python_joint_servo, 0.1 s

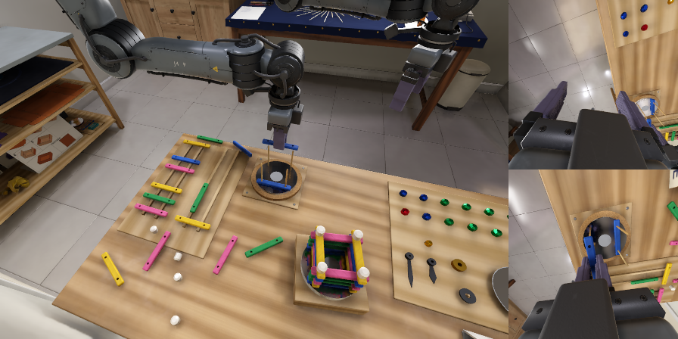R joints 9 -6 -34 82 -1 -94 7, 415 10 127, -1 -1 -100, 46 -89 0, 13. L joints 29 1 1 71 3 -100 -5, 594 270 220, 0 0 -100, 0 -100 0, 94. Torso joints 633. Base. Camera 705 -351 556, -48 44 -76, 70 71 -3
right.servo_j([0.154, -0.103, -0.588, 1.438, -0.017, -1.632, 0.130])
right.gripper.move(0.013)
left.servo_j([0.511, 0.024, 0.020, 1.237, 0.057, -1.747, -0.085])
left.gripper.move(0.094)
torso.move(0.633)
base.move(0.000, 0.000, 0.000)

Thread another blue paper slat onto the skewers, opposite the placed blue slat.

right.servo_j([0.160, -0.107, -0.589, 1.424, -0.017, -1.618, 0.130])
right.gripper.move(0.010)
